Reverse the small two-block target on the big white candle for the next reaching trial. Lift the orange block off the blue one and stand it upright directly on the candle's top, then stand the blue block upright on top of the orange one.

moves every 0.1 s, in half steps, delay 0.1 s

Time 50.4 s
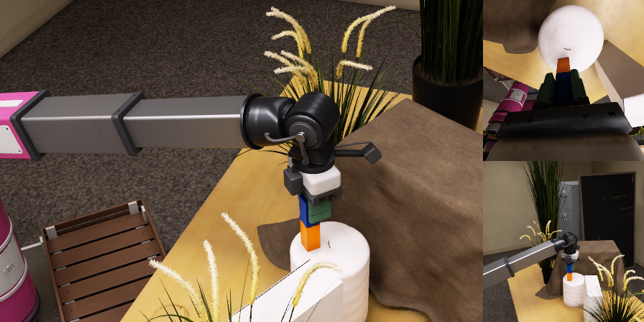C539 R516722487500600500539500408026e495678497

R500500502
hold
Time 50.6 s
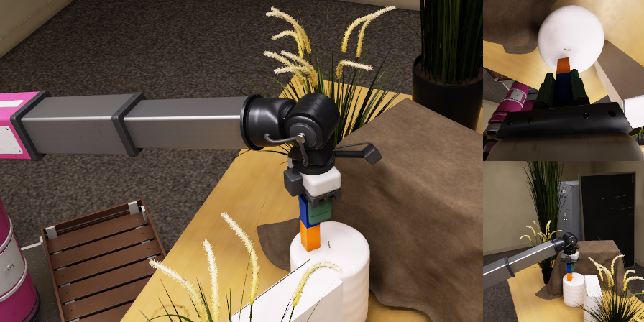C539 R516722487500600500539500408026e495679497

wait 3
R500500502
hold
R502500502
hold
hold
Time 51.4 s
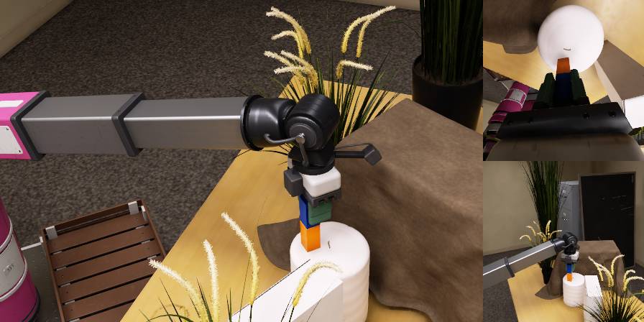C539 R516722487500600500539500408026e495679497

R500498502500500500536
hold
hold
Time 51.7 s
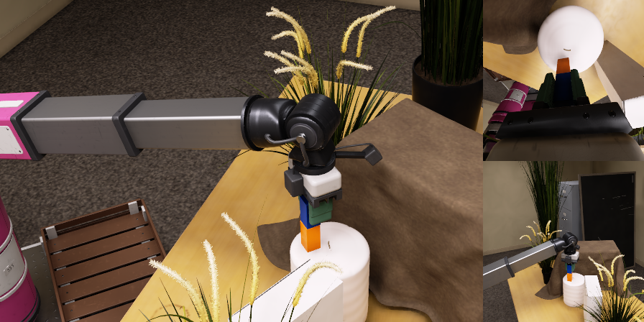C539 R517722487500600500539500408026e495679497

hold
R500498502
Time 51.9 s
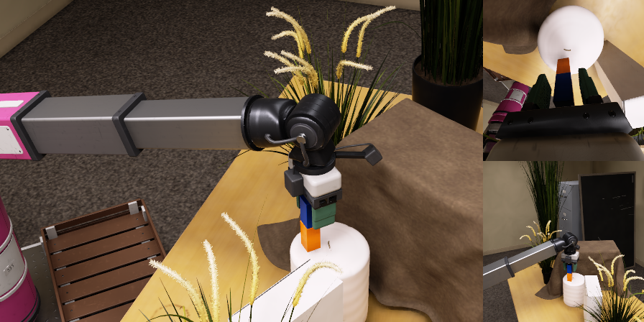C539 R517722487500600500539500408062e495679497

hold
R500494502
R500480502
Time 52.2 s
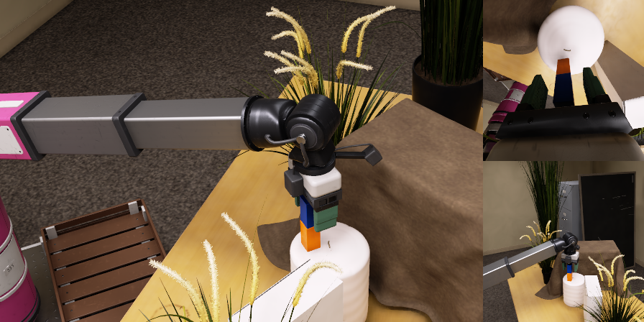C539 R517722487500600500539500408062e495679497

R500462502
R500438502
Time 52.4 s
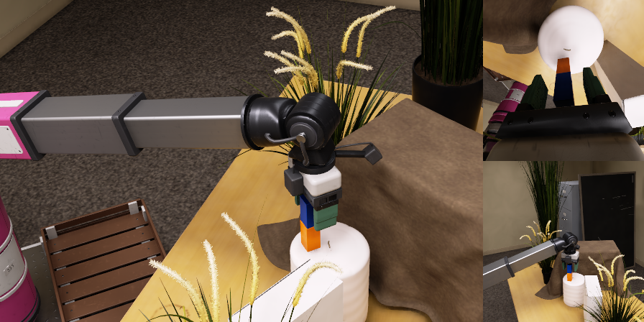C539 R517721487500600500539500408062e495678497

R498420502
R490420499
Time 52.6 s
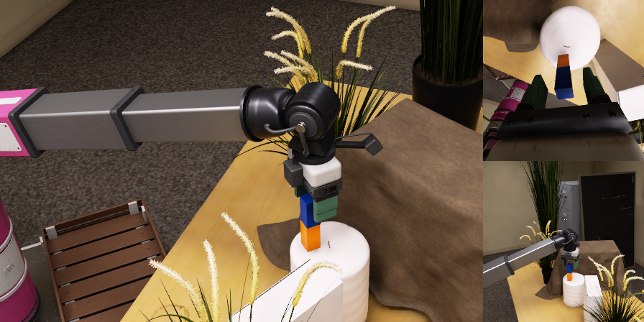C539 R517717487500600500539500408062e495672497

R480428495
R478448493
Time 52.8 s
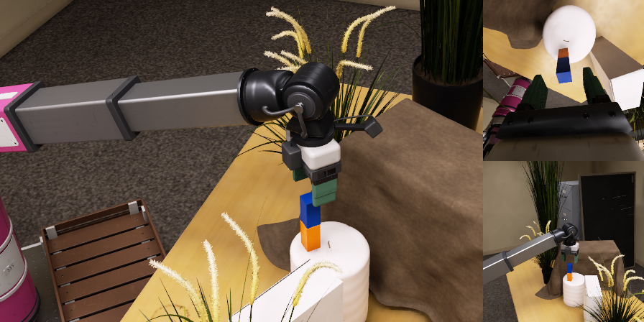C539 R516706487500600500539500408062e494664497

R482466495
R490484497
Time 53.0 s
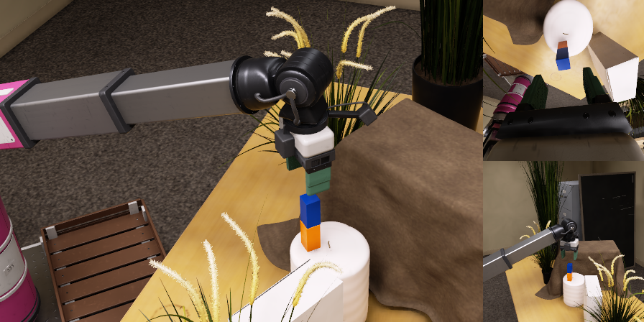C539 R513700486500600500539500408062e492659496

R496494500
hold
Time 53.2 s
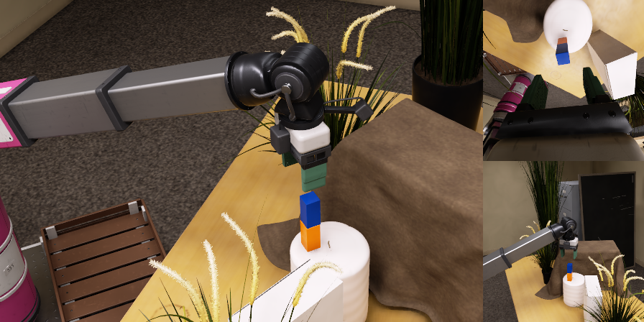C539 R512698485500600500539500408062e491657496

hold
hold
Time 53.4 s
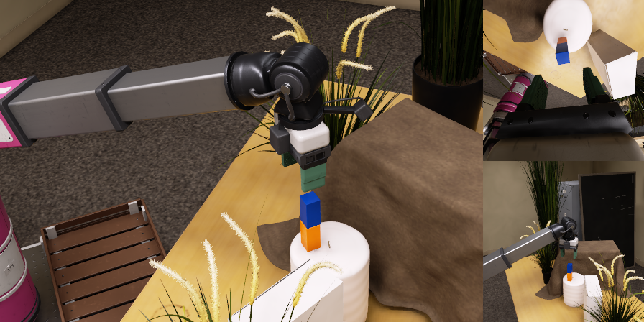C539 R512698485500600500539500408062e491657495

hold
hold
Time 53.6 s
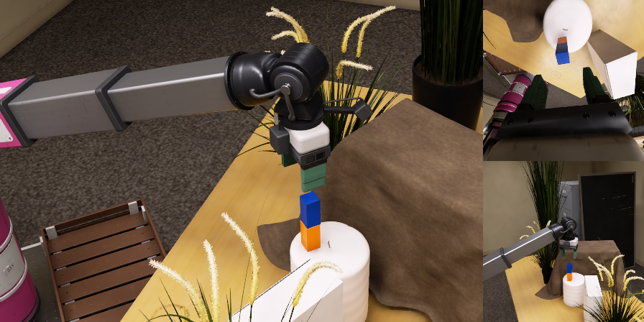C539 R512698485500600500539500408062e491657495

hold
hold
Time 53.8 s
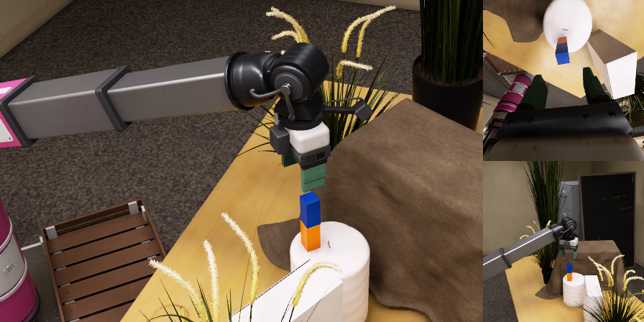C539 R512698485500600500539500408062e491657495

hold
hold
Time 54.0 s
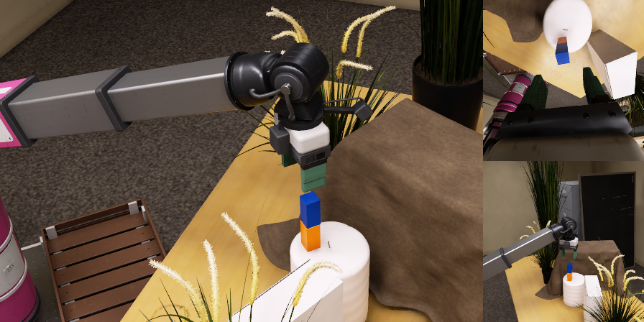C539 R512698485500600500539500408062e491657495

done
